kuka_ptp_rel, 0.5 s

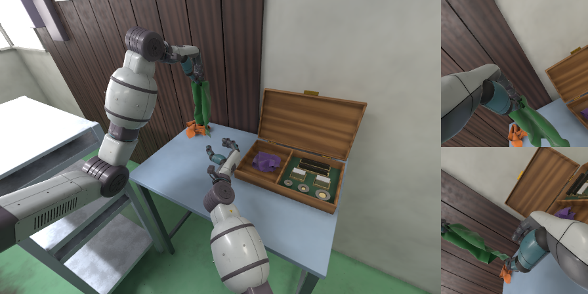R joints 58 22 -48 100 -22 -32 148, 838 89 1039, 50 87 1, 87 -50 0, 51, tips 22 22 153, 30 94 155, 6 94 155. L joints 84 13 -11 92 14 -91 12, 923 209 1278, 38 -1 -93, -93 0 -38, 0, tips 21 -48 154, 30 -65 156, 5 -63 154. Torso joints 475. Base. Camera 289 -304 1554, 65 45 -61, 52 -85 -8

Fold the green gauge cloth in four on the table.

R: PTP_REL {A1 1.87, A2 -4.27, A3 -0.64, A4 -4.90, A5 -1.68, A6 0.59, A7 0.14}
R: GRIP(49.0)
R: SET_thumb({thumb_x 0.1, thumb_y -0.8, thumb_z 0.8})
R: SET_index({index_x -0.1, index_y -0.8, index_z 0.0})
R: SET_middle({middle_x 0.0, middle_y -2.3, middle_z 0.2})
L: PTP_REL {A1 0.08, A2 0.00, A3 0.01, A4 0.02, A5 0.01, A6 -0.05, A7 0.00}
